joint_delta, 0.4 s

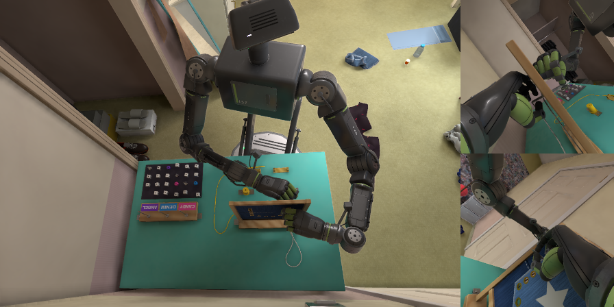R joints 39 9 -60 104 59 -31 -30, 388 216 239, 27 69 -67, -5 71 71, 0, tips 18 37 106, 19 52 108, 7 45 63, -10 42 56, -22 42 51. L joints 33 41 -16 79 129 -90 -76, 452 204 242, -3 -73 -68, 4 68 -73, 5, tips 19 -32 107, 19 -61 108, 7 -43 68, -10 -41 60, -22 -40 54. Torso joints 438. Base. Camera 642 204 1206, -35 -25 -91, -30 94 -14

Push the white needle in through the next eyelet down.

Rt501506498i501496498m500500500r500500499l501499500 L503503502499503497503499t500499500i499500500m500499505r500501505l500500503 B500500500
